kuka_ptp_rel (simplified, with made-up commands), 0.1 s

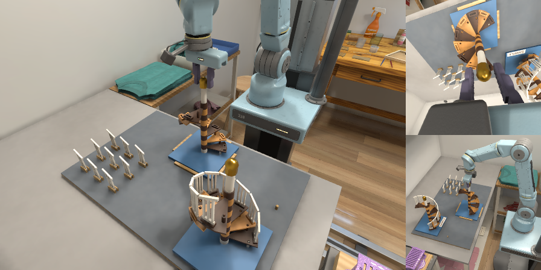R joints 6 11 -3 109 -19 71 153, 472 -59 285, 0 0 -100, 3 100 0, 32. Torso joints 503. Base. Camera 939 285 566, -63 -45 -64, -57 82 -1

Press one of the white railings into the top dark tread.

PTP_REL {A1 0.75, A2 0.09, A3 0.86, A4 0.22, A5 -0.06, A6 -0.38, A7 0.30}
SET_torso({t1 6.3})
